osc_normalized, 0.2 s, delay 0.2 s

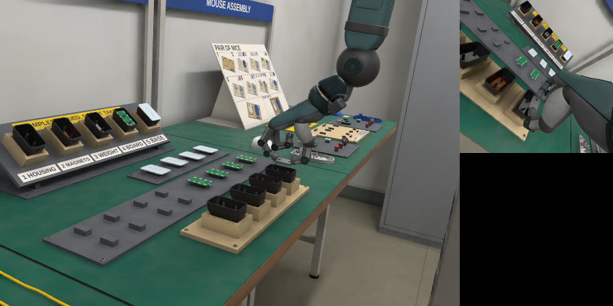R 65 -451 60, -3 0 -100, 3 -100 0, 16, tips 18 25 107, 18 67 108, 7 45 63. Base. Camera 854 -168 310, -85 -44 -28, -48 87 8

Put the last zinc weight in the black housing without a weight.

[0.204, 0.004, -0.001, 0.006, -0.100, -0.014, 0.98, 0.000, 0.000, 0.000, 0.000, 0.000, 0.000, 0.000, 0.000, 0.000, 0.000, 0.000, 0.000]
